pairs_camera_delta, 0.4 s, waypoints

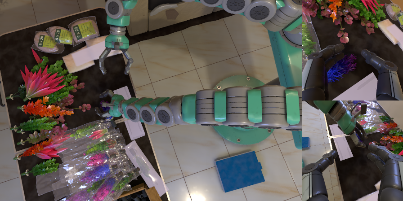R -147 -124 918, -13 89 43, -98 -3 -21, 72, tips 0 -45 146, 12 44 147, -12 44 147. L -224 11 996, -76 -10 65, 16 -99 4, 40, tips 0 29 145, 12 -28 146, -12 -28 146. Camera 1028, 0 -20 -98

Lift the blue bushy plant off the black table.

R: position x=+0 y=-1 z=+0 grip=+1 thumb thumb_x=+0 thumb_y=+0 thumb_z=+0 index index_x=+0 index_y=+0 index_z=+0 middle middle_x=+0 middle_y=+0 middle_z=+0 | L: position x=+25 y=-16 z=+7 rotation rx=-0.3 ry=+1.1 rz=+6.0 grip=+1 thumb thumb_x=+0 thumb_y=+0 thumb_z=+0 index index_x=+0 index_y=+0 index_z=+0 middle middle_x=+0 middle_y=+0 middle_z=+0
